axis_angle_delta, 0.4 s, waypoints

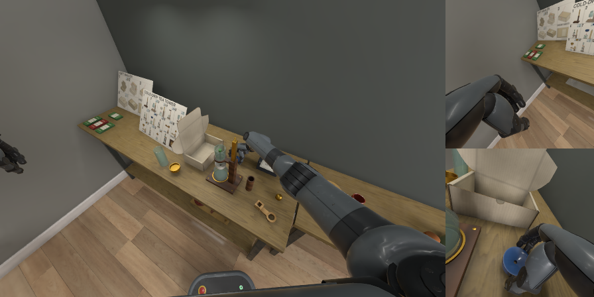R 709 -120 799, -13 20 -97, 85 53 0, 63, tips 17 8 123, 27 88 125, 6 87 124, -13 40 67. L 442 595 1134, 1 0 -100, -77 -64 -1, 20, tips 17 -29 124, 25 -65 124, 6 -65 125, -13 -41 67. Base. Head -4 46. Camera 131 -4 1489, 69 -4 -72, -6 -100 0

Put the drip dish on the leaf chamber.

right position: -0.1 0.0 -0.1; rotation: -0.21 0.98 -0.03 0.2; gripper: 4.9; thumb: 0.0 0.8 0.0; index: 0.0 -0.7 0.0; middle: 0.0 -0.8 0.0; ring: 0.0 0.0 -0.1
left position: 0.0 0.0 0.0; gripper: 2.0; thumb: 0.0 0.1 0.0; index: 0.0 0.0 0.0; middle: 0.0 -0.1 0.0; ring: 0.0 0.0 -0.1
